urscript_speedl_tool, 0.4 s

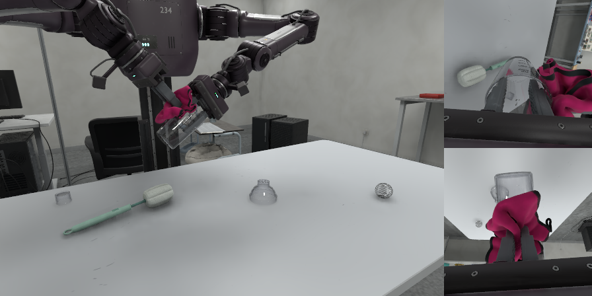R -114 62 617, 56 76 33, -58 7 81, 8. L -98 109 626, -65 58 -50, -47 -82 -33, 32. Base. Camera 336, -1 27 96, 100 2 0

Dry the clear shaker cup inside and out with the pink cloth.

speedl(in_tool([-0.001, -0.017, 0.001, -0.38, 0.00, 0.03]), a=5) # right
rq_move(245) # right
speedl(in_tool([0.001, -0.003, 0.000, 0.00, -0.01, 2.09]), a=5) # left
rq_move(148) # left
set_base([0.000, 0.000, 0.000])
